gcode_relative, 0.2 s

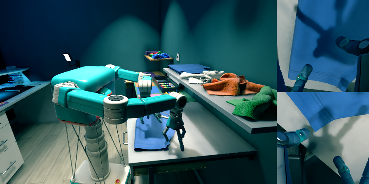R 586 -196 820, -1 0 -100, 93 38 -1, 55, tips 0 -34 123, 96 0 109, 0 34 123, -96 0 109. L 418 -76 846, -1 0 -100, 28 96 0, 55, tips 0 34 123, 96 0 109, 0 -34 123, -96 0 108. Base. Camera 559 -839 1298, -22 92 -33, 98 22 -3

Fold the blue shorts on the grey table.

T1 G91 G1 X0.9 Y19.5 Z-0.5 A0.3 B-0.2 C2.3 S54.7
T2 G91 G1 X0.5 Y-1.8 Z0.5 A0.0 B0.0 C0.0 S55.1
M100 (base) 5.0 2.1 -2.3
